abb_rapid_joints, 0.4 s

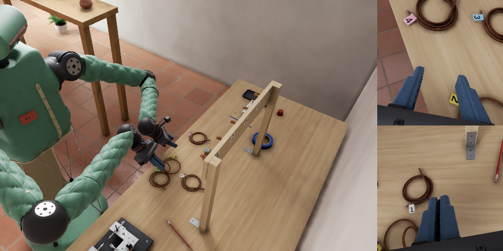R joints 91 14 -105 120 -144 86 106, 658 165 168, 73 12 -68, 16 -99 0, 3. L joints 17 57 -36 135 -164 112 97, 574 397 64, 39 52 -76, 80 -61 0, 44. Torso joints 663. Camera 1120 -500 1214, -33 64 -70, 87 50 5
T_ROB_R: MoveAbsJ [91.4,13.8,-105.5,120.1,-144.0,86.4,105.6], vmax, fine, tool0;
T_ROB_R: g_MoveTo 3.3;
T_ROB_L: MoveAbsJ [17.4,56.8,-36.0,135.3,-164.2,112.1,97.2], vmax, fine, tool0;
T_ROB_L: g_MoveTo 44.5;
Set_torso [663.5];

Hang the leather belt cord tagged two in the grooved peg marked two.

T_ROB_R: MoveAbsJ [91.3,13.8,-105.6,120.0,-144.1,86.3,105.6], vmax, fine, tool0;
T_ROB_R: g_MoveTo 0.0;
T_ROB_L: MoveAbsJ [20.7,58.6,-42.8,133.9,-164.5,102.3,92.4], vmax, fine, tool0;
T_ROB_L: g_MoveTo 16.5;
Set_torso [664.5];
